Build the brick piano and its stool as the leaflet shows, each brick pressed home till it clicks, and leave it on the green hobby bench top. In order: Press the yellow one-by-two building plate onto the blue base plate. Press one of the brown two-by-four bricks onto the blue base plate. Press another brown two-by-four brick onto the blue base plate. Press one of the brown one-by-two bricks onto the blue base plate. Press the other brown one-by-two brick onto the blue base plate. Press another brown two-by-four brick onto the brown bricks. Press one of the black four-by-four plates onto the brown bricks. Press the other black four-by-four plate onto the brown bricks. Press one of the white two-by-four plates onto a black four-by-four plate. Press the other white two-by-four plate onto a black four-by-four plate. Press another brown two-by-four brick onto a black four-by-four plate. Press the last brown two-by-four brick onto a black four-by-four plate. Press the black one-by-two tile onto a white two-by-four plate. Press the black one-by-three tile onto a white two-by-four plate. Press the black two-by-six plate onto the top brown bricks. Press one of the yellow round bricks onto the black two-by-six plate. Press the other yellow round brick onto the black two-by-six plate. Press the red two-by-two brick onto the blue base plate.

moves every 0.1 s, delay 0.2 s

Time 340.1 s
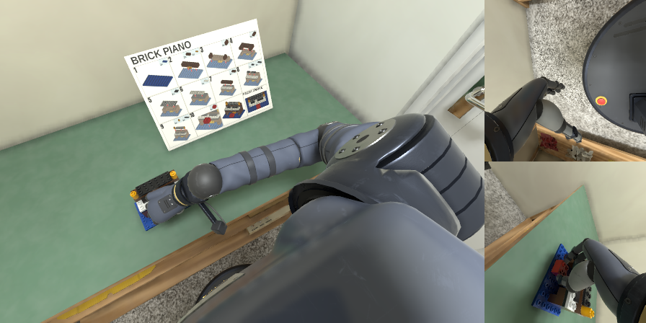C557 R450647307475589538417500445014t515527624i515567625m507545563r490542556l478541551e554606335 L456742185565566462569428493096t515512623i521394624m504394625r487393622l472396602e473624173 E457558

hold
hold
R499501501500500499500
R497502503499500498500
R498502503
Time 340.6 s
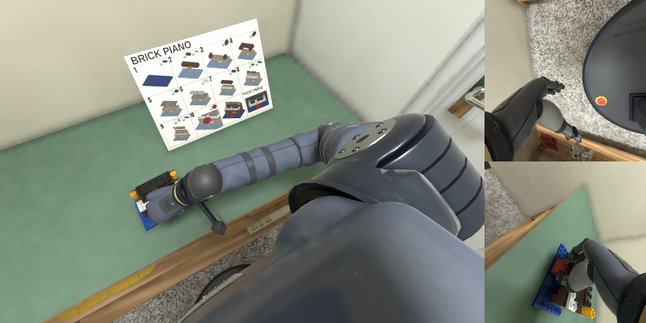C557 R450647307475589538417500445014t515527624i515567625m507545563r490542556l478541551e554606335 L456742185565566462569428493096t515512623i521394624m504394625r487393622l472396602e473624173 E457558

R499503502
R500503500
R500502499
R500501500
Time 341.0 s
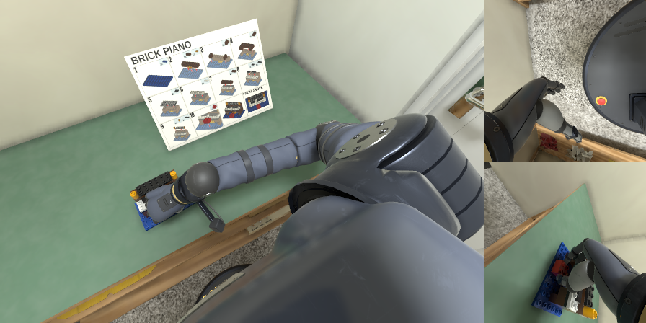C557 R449649308477590537417501445014t515527624i515567625m507545563r490542556l478541551e553605335 L456742185565566462569428493096t515512623i521394624m504394625r487393622l472396602e473624173 E457558

hold
hold
R500504500
R501507500
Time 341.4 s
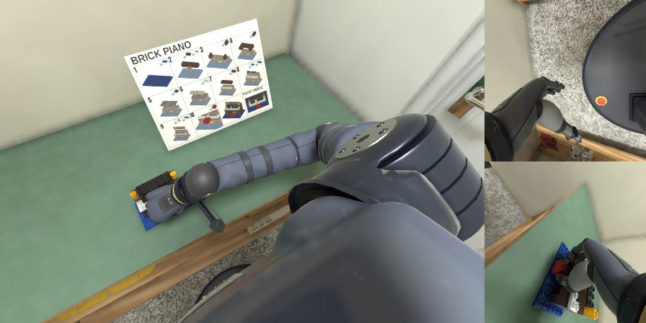C557 R449649308477590537417501445014t515527624i515567625m507545563r490542556l478541551e553606335 L456742185565566462569428493096t515512623i521394624m504394625r487393622l472396602e473624173 E457558

R501509501
R501511501
R501509501
R501509501
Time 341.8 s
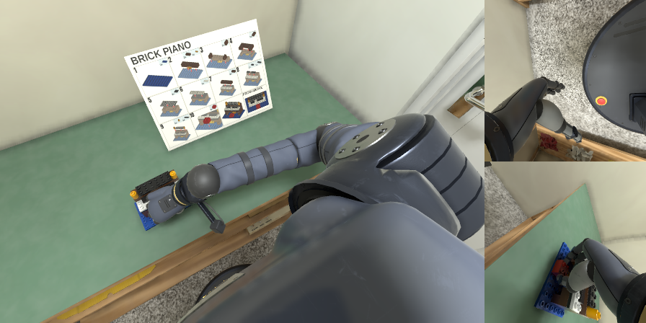C557 R449650308476590537417500445014t514527624i515567625m507545563r490542556l478541551e553606335 L456742185565566462569428493096t515512623i521394624m504394625r487393622l472396602e473624174 E457558

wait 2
R500504500t502520494i503480494
R499500499t501500500i500499500
R499500499t500499500i500501500
R499500499t500498500i500503500
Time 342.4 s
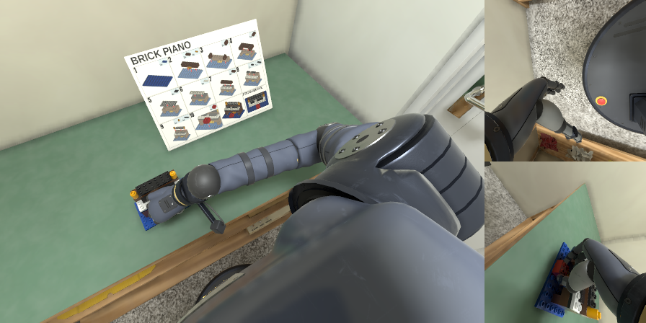C557 R449650308476590537416500445014t514527624i515567625m507545563r490542556l478541551e553606335 L456742185565566462569428493096t515512623i521394624m504394625r487393622l472396602e473624174 E457558

Rt500498500i500504500
R500498500t500493500i500506500m500499503r500499502l500499502
R500495500t501494500i500504500m500499506r500497503l501497503
R500489500t501497500m500500506r500499506l500499505
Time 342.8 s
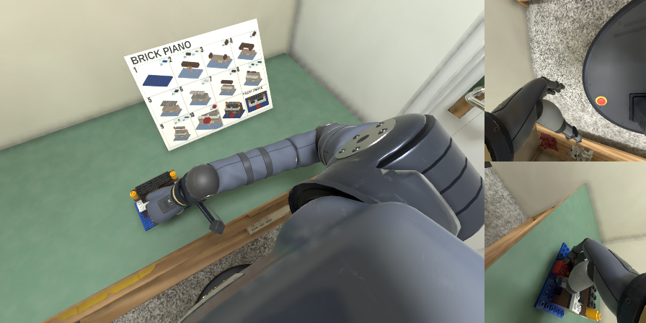C557 R449650307477590537416501445019t514524624i515569625m507545563r490542556l478541551e553606334 L456742185565566462569428493096t515512623i521394624m504394625r487393622l472396602e473624173 E457558

R500479500m500500506r500500504l500499503
R500470501t500501500m500500505r500499503l500500502
R499463500r500500502l501500502
R499461500m500500502r500500502
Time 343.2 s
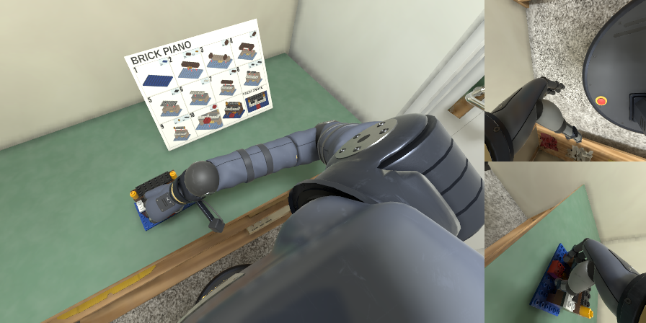C557 R449646307477590537417501445026t515518624i515574625m507544569r490540561l478539555e552605336 L456742185565566462569428493096t515512623i521394624m504394625r487393622l472396602e473624173 E457558

R500466500r500500502l501500502
R500473500r500500502l500500502
R500481500
R500488500
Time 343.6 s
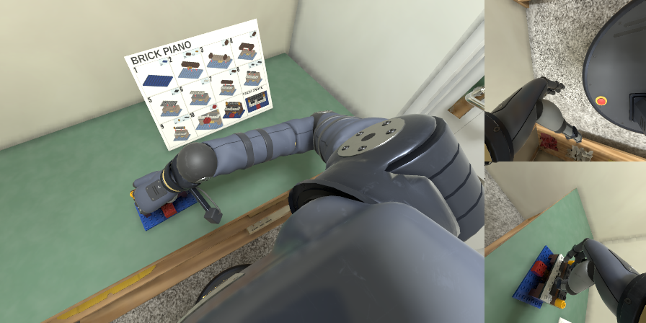C557 R449629307476590537417501445025t515519624i515574625m507544573r490540564l479539558e548601340 L456742185565566462569428493096t515512623i521394624m504394625r487393622l472396602e473624173 E457558

R500495500
hold
hold
hold
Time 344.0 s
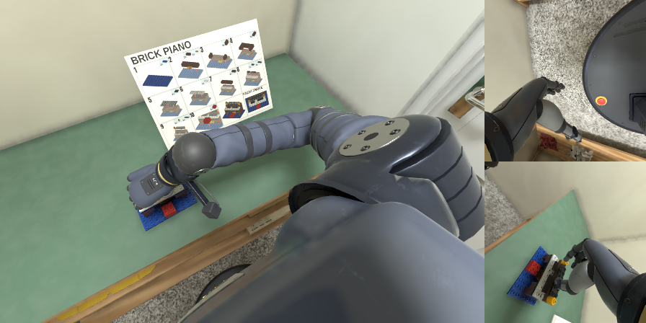C557 R449624307477590537417501445025t515519624i515574625m507544574r490540566l478539559e546600342 L456742185565566462569428493096t515512623i521394624m504394625r487393622l472396602e473624173 E457558

hold
hold
hold
hold
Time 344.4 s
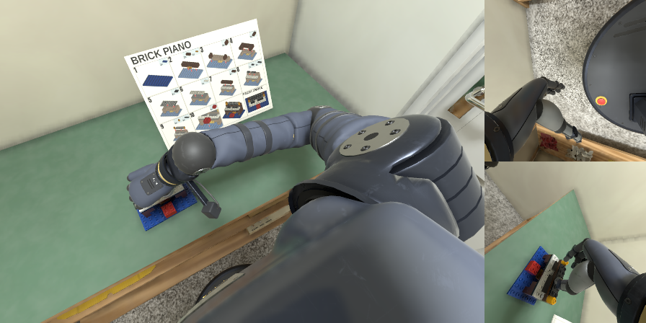C557 R449624307477590537417501445025t515519624i515574625m507544574r490540566l478539559e546600342 L456742185565566462569428493096t515512623i521394624m504394625r487393622l472396602e473624173 E457558

hold
hold
hold
hold
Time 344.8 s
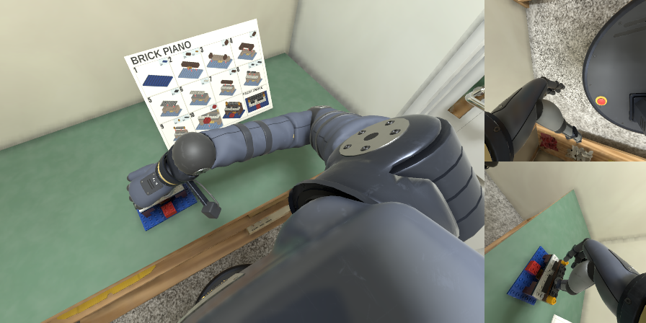C557 R449624307477590537417501445025t515519624i515574625m507544574r490540566l478539559e546600342 L456742185565566462569428493096t515512623i521394624m504394625r487393622l472396602e473624173 E457558

done
